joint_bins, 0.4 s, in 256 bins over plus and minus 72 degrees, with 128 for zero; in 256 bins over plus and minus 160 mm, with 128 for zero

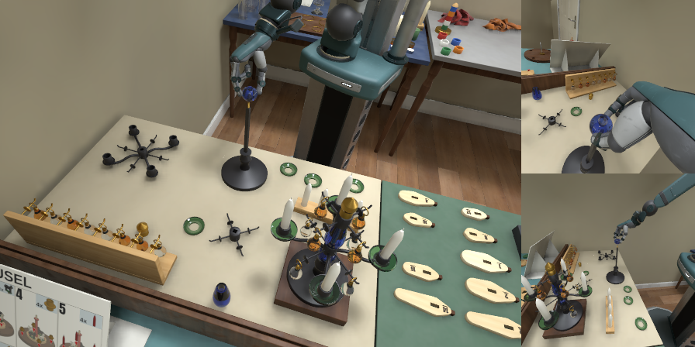R joints 5 -1 131 6 38, 540 -7 313, 24 35 -91, 83 -56 1, 21, tips 16 22 124, 15 70 125, 6 45 63. Torso joints 651. Base. Camera 1111 433 785, -57 -37 -73, -62 78 8

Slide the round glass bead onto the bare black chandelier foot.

129 131 130 124 127 15 128 128 128 128 128 128 128 128 128 128 128 128 128
